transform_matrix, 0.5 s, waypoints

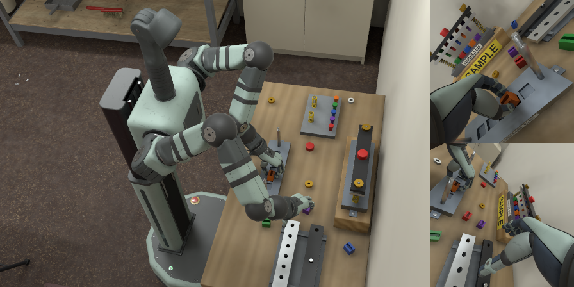R 501 -201 159, 0 0 -100, 50 87 0, 81, tips 13 -10 103, 18 89 104, 3 90 105, -11 90 102. L 381 0 48, -5 -10 -99, -100 -3 5, 18, tips 13 -24 104, 20 -54 105, 5 -54 105, -9 -36 47. Base. Camera 626 -917 1461, -27 56 -78, 95 28 -13
right matrix: -0.867 0.499 0.002 0.501 0.499 0.867 -0.004 -0.201 -0.003 -0.002 -1.000 0.159; gripper: 0.081; thumb: 0.013 -0.010 0.103; index: 0.018 0.089 0.104; middle: 0.003 0.090 0.105; ring: -0.011 0.090 0.102
left matrix: 0.034 -0.998 -0.050 0.381 -0.995 -0.029 -0.098 0.000 0.096 0.053 -0.994 0.048; gripper: 0.018; thumb: 0.013 -0.024 0.104; index: 0.020 -0.054 0.105; middle: 0.005 -0.054 0.105; ring: -0.009 -0.036 0.047
base: 0.000 0.000 0.000

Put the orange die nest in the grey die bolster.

right matrix: -0.867 0.499 0.001 0.502 0.499 0.867 -0.005 -0.202 -0.003 -0.004 -1.000 0.159
left matrix: 0.029 -0.999 0.026 0.377 -0.999 -0.029 -0.013 -0.004 0.014 -0.025 -1.000 0.040; gripper: 0.003; thumb: 0.013 -0.035 0.101; index: 0.019 -0.049 0.103; middle: 0.005 -0.051 0.103; ring: -0.008 -0.035 0.048
